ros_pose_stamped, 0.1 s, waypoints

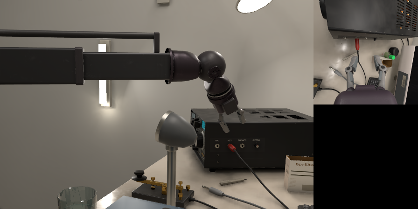R 139 922 162, -26 55 -80, 25 84 49, 38. Camera 868 435 332, -93 34 -14, 34 94 1
pose: {position: {x: 0.1386, y: 0.9223, z: 0.1624}, orientation: {x: -0.084, y: -0.944, z: -0.275, w: 0.162}}
gripper: {position: 0.0381}

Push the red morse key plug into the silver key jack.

pose: {position: {x: 0.1382, y: 0.9230, z: 0.1882}, orientation: {x: -0.085, y: -0.949, z: -0.262, w: 0.156}}
